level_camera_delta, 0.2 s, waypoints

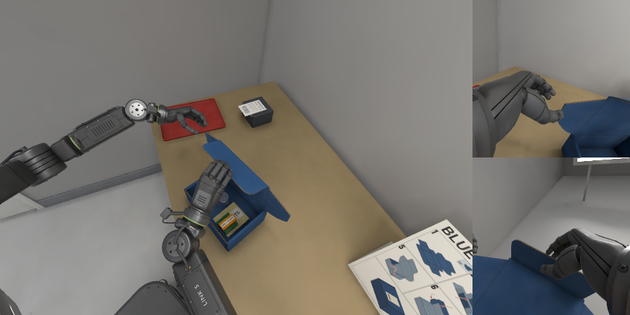R -36 471 302, 39 30 87, 19 -95 25, 21, tips 13 23 105, 18 58 106, 3 55 105, -10 56 103, -24 56 92. L -111 531 508, 74 51 -44, -56 12 -82, 31, tips 13 -18 104, 17 -62 106, 4 -61 106, -11 -62 102, -23 -64 92. Base. Camera 1571, 2 81 58, 100 -2 0

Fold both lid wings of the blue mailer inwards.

R486490475500500503512t500495500i499505499m500506500r500505499l501507499 L500501500500500500499t500500500i500500500r500500500l500500500 B500500500
